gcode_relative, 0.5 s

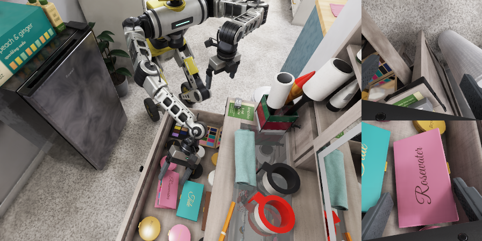R 677 -377 677, 30 -70 -64, -45 -70 55, 82. L 465 -27 825, 0 0 -100, 0 100 0, 110. Camera 895 -458 1397, -49 28 -83, 50 86 -1

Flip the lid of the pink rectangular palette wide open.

T1 G91 G1 X-14.2 Y2.9 Z-10.0 A17.8 B-1.4 C-3.9 S78.9
